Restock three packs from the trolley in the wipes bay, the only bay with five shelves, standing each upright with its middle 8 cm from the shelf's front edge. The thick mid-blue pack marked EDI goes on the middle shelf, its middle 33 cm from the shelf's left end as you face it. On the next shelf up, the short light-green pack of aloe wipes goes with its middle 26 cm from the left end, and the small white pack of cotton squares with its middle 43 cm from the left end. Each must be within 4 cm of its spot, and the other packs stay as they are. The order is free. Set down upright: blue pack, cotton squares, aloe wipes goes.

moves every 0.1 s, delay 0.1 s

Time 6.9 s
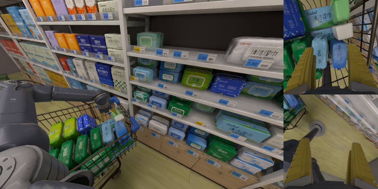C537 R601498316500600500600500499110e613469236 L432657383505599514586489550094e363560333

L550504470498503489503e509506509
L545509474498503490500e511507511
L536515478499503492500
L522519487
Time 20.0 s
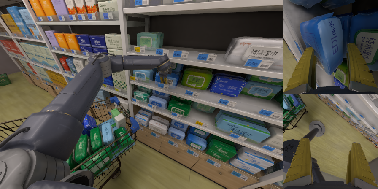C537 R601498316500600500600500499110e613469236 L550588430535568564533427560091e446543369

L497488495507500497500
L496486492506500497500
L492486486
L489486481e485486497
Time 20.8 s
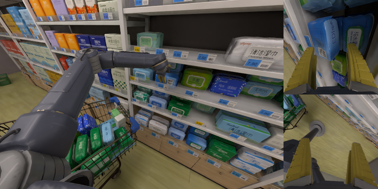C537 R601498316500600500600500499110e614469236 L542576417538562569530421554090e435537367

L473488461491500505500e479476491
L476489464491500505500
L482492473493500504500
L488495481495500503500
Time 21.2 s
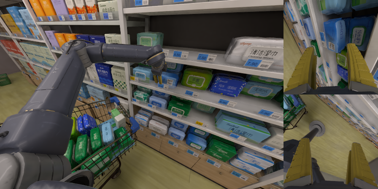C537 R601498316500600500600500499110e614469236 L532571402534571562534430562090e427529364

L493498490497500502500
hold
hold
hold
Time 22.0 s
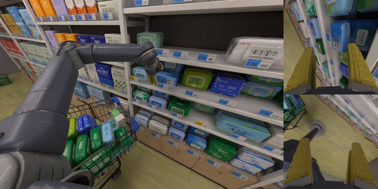C537 R601498316500600500600500499110e614469236 L523572400538574555536433565098e417530362

L448516512494510490500e432533477
L446517511494509489500e435534473
L447517511495509488500e440532469
L448519510495508488500
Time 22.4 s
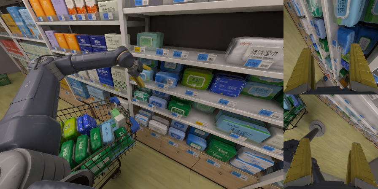C537 R601498316500600500600500499110e614469236 L502579405554572543535434566104e391543355

L448521508496507488500
L448523506497505487500
L449525504498504486500
L450527503498502486500
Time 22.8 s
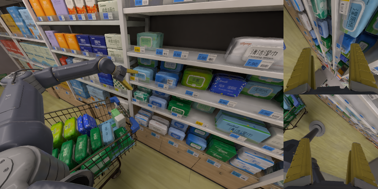C537 R601498316500600500600500499110e614469236 L481587408570563534529431566104e371554341

L454531501499499486500
L456534498501495486500
L462537494502490487500
L468538491503486488500
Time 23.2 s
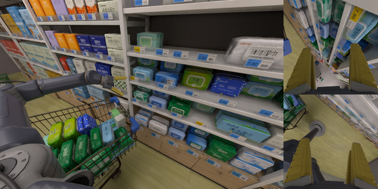C537 R601498316500600500600500499110e614469236 L462600408579548537513427567104e357561326

L476538490504483490500
L480537489504482492500
L484536489503481493500
L484535490503480494500
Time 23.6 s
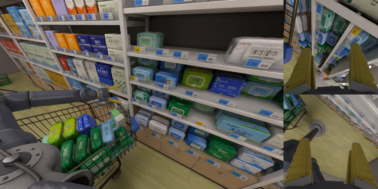C537 R601498316500600500600500499110e614469236 L452616404574535557487424563104e350562316

L486534492502480496500
L488533493500480498500
L490530495498480501500e508508512
L492527496495480503500
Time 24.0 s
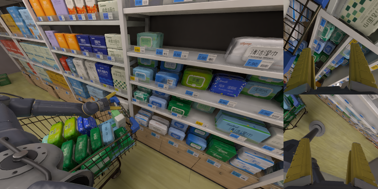C537 R601498316500600500600500499110e614469236 L447630400557531576466424556104e351565316

L495521498493482505500
L496521498491483507500
L497519500490484508500
L499518500489484509500
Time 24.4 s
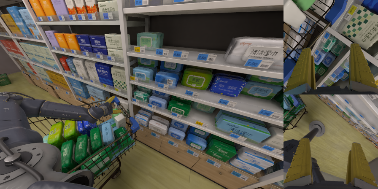C537 R601498316500600500600500499110e614469236 L444639399534543584458427554104e355568322

L499517501489485510500
L500518501488486510500
L500520502487487510500
L500522501487487510500e527507528
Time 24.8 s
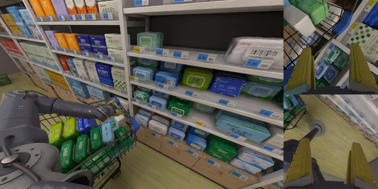C537 R601498316500600500600500499110e613469236 L444646399510559580457430557104e362572331

L500524501487487510500
L500527501487487510500
L500530501487487510500
L500532501487488510500
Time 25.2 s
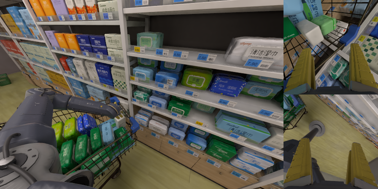C537 R601498316500600500600500499110e613469236 L444657400488572568456434562104e374575341

L500531500488489509500
L500528500490490508500
L501522499493492506500
L501515499495495504500e518504510
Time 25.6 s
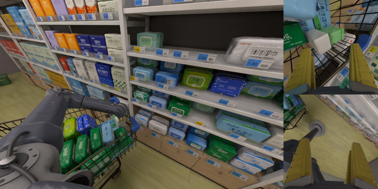C537 R601498316500600500600500499110e613469236 L443668400471579555455438565104e386581350

L500507499497498502500
hold
L500500500
hold
L500502501
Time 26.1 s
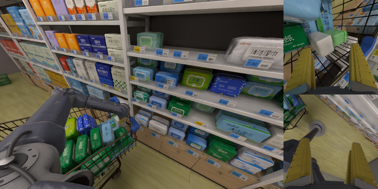C537 R601498316500600500600500499110e613469236 L444672399466580550454440566104e391582352

L499511502
L498521503
L497528504500499500500
L497531504
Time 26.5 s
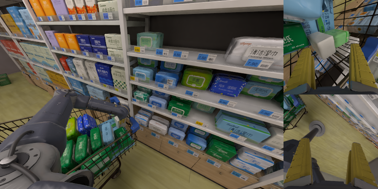C537 R601498316500600500600500499110e613469236 L443677400466580550454440565104e392584352

L498531504
L497530504500500500500
L496526504
L497523505500500500460
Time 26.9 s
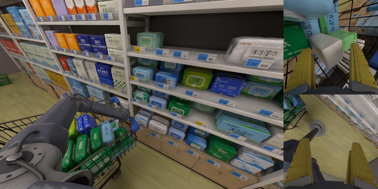C537 R601498316500600500600500499110e614469236 L442690402465580549454440565104e396591352

L497518505500500500460
L497513504500500500460e505504501
L498507502
L499502501500500500460
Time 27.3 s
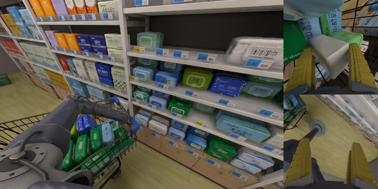C537 R601498316500600500600500499110e613469236 L441697404465580549454440565097e399595352

hold
hold
hold
L500500500500500500495
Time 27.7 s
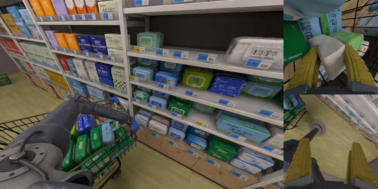C537 R601498316500600500600500499110e613469236 L441697404465580549454440565064e399595352

hold
hold
L498489498
L496478497
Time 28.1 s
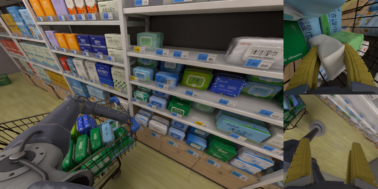C537 R601498316500600500600500499110e613469236 L441697404465580549454440565061e399595352

L495469497500500500496
L495465496500500500508
L495462496500500500490
L495459496e483476497
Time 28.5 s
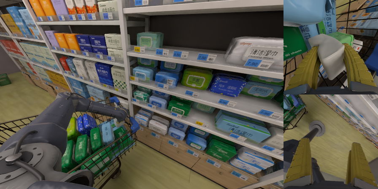C537 R601498316500600500600500499110e613469236 L438684402465580549454440565060e393589351

L496456496e484475497
L498452496e485475497
L498449496500500500506e485476496
L499447497
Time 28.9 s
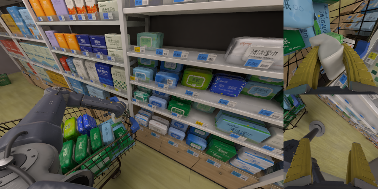C537 R601498316500600500600500499110e614469236 L437668401465580549454440565054e385579350

L500446497
L501447497
L501452497
L500459498
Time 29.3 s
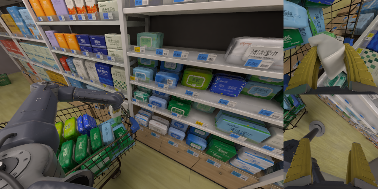C537 R601498316500600500600500499110e613469236 L437644399466580550454440565062e379570347

L500470499
L500479500
L501489500500499501497
L500496499500499501497
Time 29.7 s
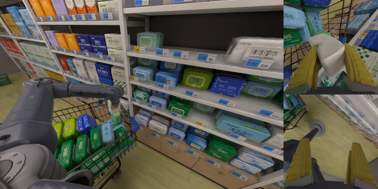C537 R601498316500600500600500499110e613469236 L437633399466580549454440565062e377564346

L500500500
hold
hold
hold
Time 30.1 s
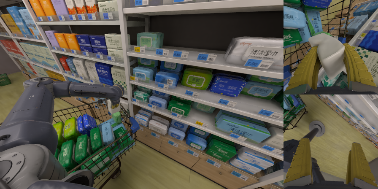C537 R601498316500600500600500499110e614469236 L437632399465580549454439565062e378564346

hold
hold
hold
hold
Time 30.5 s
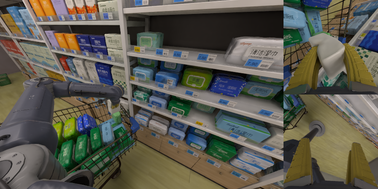C537 R601498316500600500600500499110e613469236 L437632399465580549454439565062e378564346

hold
hold
hold
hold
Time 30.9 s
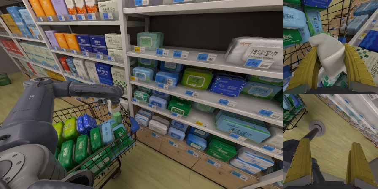C537 R601498316500600500600500499110e613469236 L437632399465580549454439565062e378564346

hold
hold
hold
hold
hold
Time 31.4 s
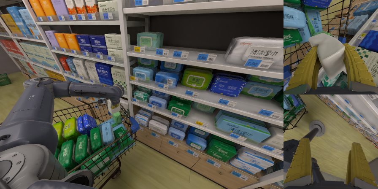C537 R601498316500600500600500499110e613469236 L437632399465580549454439565062e378564346

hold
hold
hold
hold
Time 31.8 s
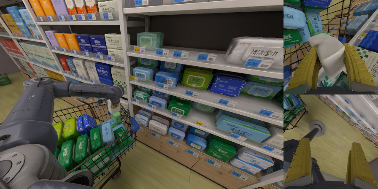C537 R601498316500600500600500499110e614469236 L437632399465580549454439565062e378564346

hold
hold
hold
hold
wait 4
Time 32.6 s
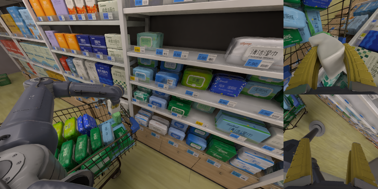C537 R601498316500600500600500499110e613469236 L437632399465580549454439565062e378564346

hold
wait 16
L508490498501503500500
L516479497502506500500
L525467496503508500500e508485507
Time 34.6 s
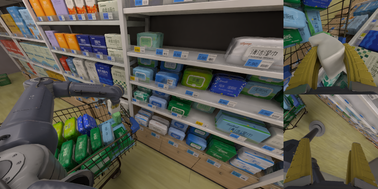C537 R601498316500600500600500499110e614469236 L438631398465579550455439565062e378564346

L530460494503509500500
L533456494503511501500
L534456493503511501500
L534456494504511501500
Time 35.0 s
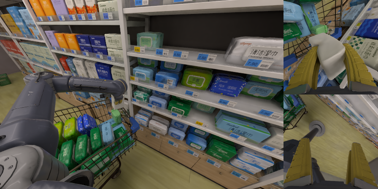C537 R601498316500600500600500499110e613469236 L449616396472577557464436568062e381557350

L535455494504511501500
L534455493504511501500
L534456493504511500500
L534456493504511500500
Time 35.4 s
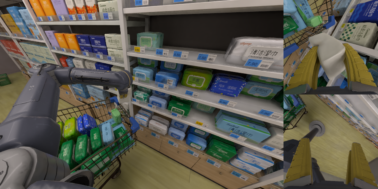C537 R601498316500600500600500499110e613469236 L463597393481573565475432569062e389549354

L535455494503511501500
L535455494503511501500
L534455494504511500500
L533456493504511500500
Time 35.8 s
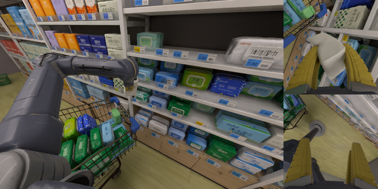C537 R601498316500600500600500499110e613469236 L478579390491570571487429569062e397539357

L534456493504511500500
L535456493504511501500
L535455493504511501500
L534455493504511500500
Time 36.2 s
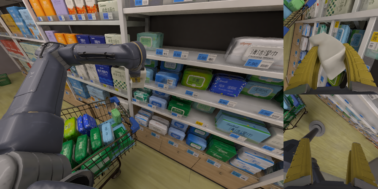C537 R601498316500600500600500499110e613469236 L491561387502566575498425566062e406529358

L534456493504512500500e521485503
L534456493504512500500e522487503
L535456493505511500500e524487502
L536456494506511500500
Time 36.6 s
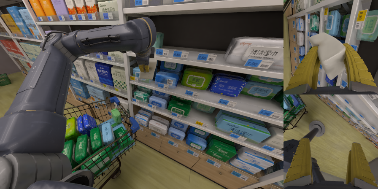C537 R601498316500600500600500499110e613469236 L506543384514562577509422561062e415521359

L537457495507511499500
L539460497508510498500
L542462499509510497500
L545465501511509496500
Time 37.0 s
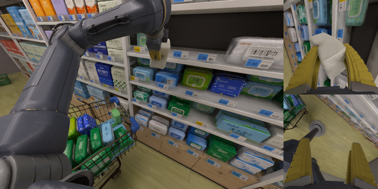C537 R601498316500600500600500499110e613469236 L521525382526555579516416552062e426516360

L546467503513509494500
L546470505514508494500e537516509
L545473510514508494500e536520509
L542480518512506494500
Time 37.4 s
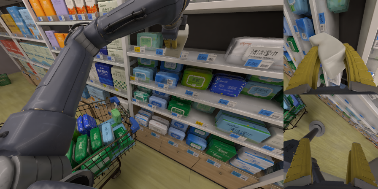C537 R601498316500600500600500499110e613469236 L539512383539540583517408536062e441518362

L537486525510504495500
L531493530508502496500
L525498533506501497500
L521503534504501497500
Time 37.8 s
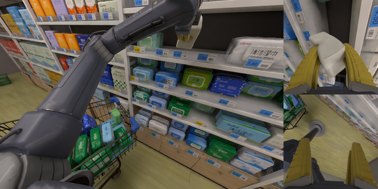C537 R601498316500600500600500499110e613469236 L555505392546526585513403523062e453525365

L519504533
L517507530498500501500
L514509527492500504500
L511512522487500507500
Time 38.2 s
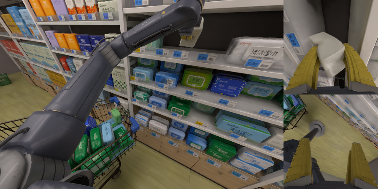C537 R601498316500600500600500499110e613469236 L563506405547524585512403521062e459530365

L509514519484500508500
L507515514483500509500
L505515509484500509500
L502514505485500508500
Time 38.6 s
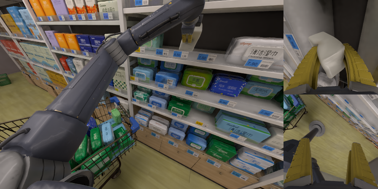C537 R601498316500600500600500499110e613469236 L568512413543546578522411540062e467526363

L502513502487500507500
L501510502490500505500
L501507501493500504500
L499503501
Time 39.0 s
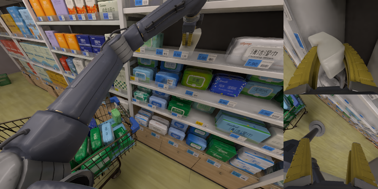C537 R601498316500600500600500499110e613469236 L569517415537564568531423556062e474523360

L500501499
hold
hold
hold
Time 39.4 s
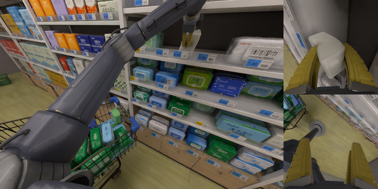C537 R601498316500600500600500499110e613469236 L569518415536566566532425558062e475523360

hold
hold
hold
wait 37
L498500502499500498500
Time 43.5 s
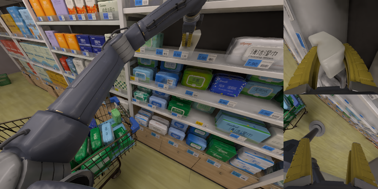C537 R601498316500600500600500499110e613469236 L569518415536566566532425558062e475523360

L496501504498500495500
L495502506497500494500
L495502506497500494500
L497501504497500495500
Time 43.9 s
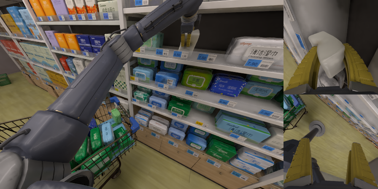C537 R601498316500600500600500499110e614469236 L568519416539566564528425560062e473524361

L497500503498500496500
hold
hold
hold
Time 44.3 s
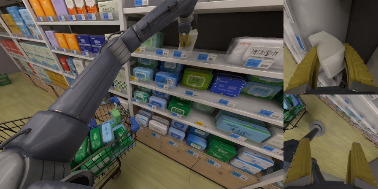C537 R601498316500600500600500499110e614469236 L566519418543566562524425562062e470526362

L500501500500500500520
hold
hold
hold
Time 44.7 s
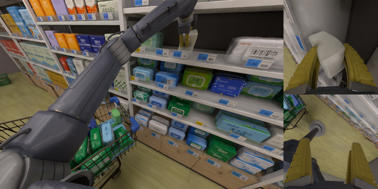C537 R601498316500600500600500499110e613469236 L566519417543566562524425562062e470526362

hold
hold
L500500500500500500519
L500498501501500499500
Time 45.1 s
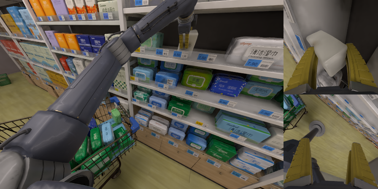C537 R601498316500600500600500499110e613469236 L566519417543566562524425562086e470526362

L501496502503500498500
L501494503505500497500
L501494502505499497500
L498492499505499497500
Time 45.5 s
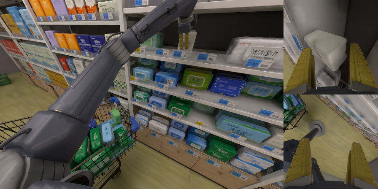C537 R601498316500600500600500499110e613469236 L567517418545561565522422559102e469527362

L496491495505499498500
L493490489
L491489484502500499500
L487488480
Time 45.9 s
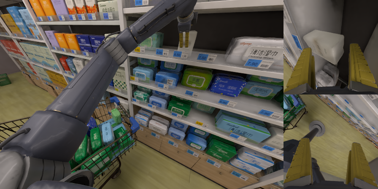C537 R601498316500600500600500499110e613469236 L565514415546557569519418555102e466527363

L484489476
L480491467500500501500
L476493458499500502500
L475495457499500503500
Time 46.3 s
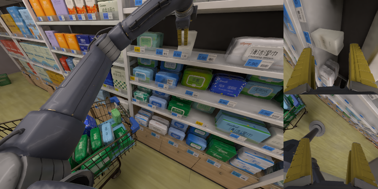C537 R601498316500600500600500499110e613469236 L558510404546555570519418553102e459523363

L477496461498500503500
L483499469498500503500
L488499478
L494499488
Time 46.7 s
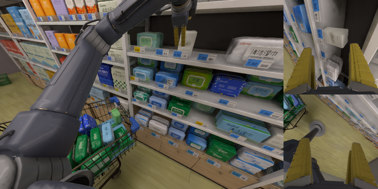C537 R601498316500600500600500499110e614469236 L550508390544557569521419554102e449517362

hold
hold
hold
L492509501499497498500
